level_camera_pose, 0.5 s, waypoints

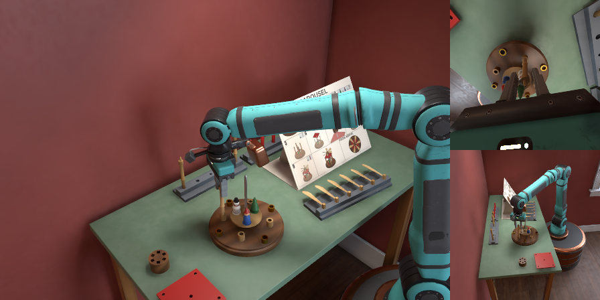R -41 810 991, 1 100 0, -37 0 93, 30. Camera 961, -2 56 83, 100 4 0
R490702498501600500463500593030

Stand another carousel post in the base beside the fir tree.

R489689499500600500463500593030
